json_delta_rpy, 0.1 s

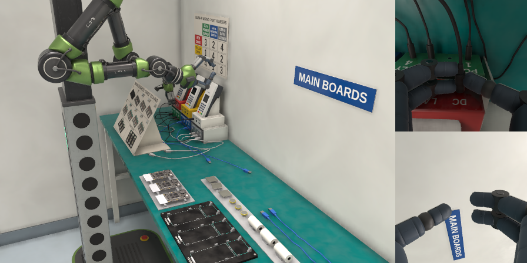R 388 -230 1263, 98 -4 20, -19 1 98, 21, tips 0 -20 129, 12 18 131, -12 19 131. L 458 515 891, 10 -2 -99, 6 100 -1, 4, tips 0 10 128, 12 -11 130, -12 -11 130. Base. Camera -221 -1462 1557, 37 85 -38, 92 -40 0

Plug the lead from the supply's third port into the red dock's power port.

{"left": {"position": {"x": 2.5, "y": 1.1, "z": 0.9}, "grip": 0.00, "thumb": {"thumb_x": 0.0, "thumb_y": 0.4, "thumb_z": 1.0}}}
